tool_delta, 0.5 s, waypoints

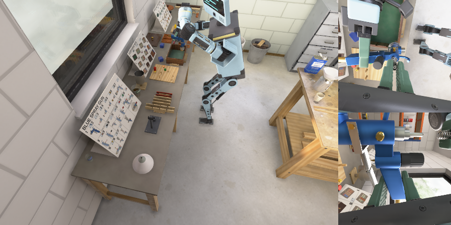R 61 982 1671, -26 -6 -96, 25 -97 -1, 28. L 142 916 1679, -1 100 -1, 95 1 -31, 8. Base. Camera 2079, 0 79 61, 100 -1 0

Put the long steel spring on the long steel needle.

R500501500500500501472 L495500505500500500497 B500500500
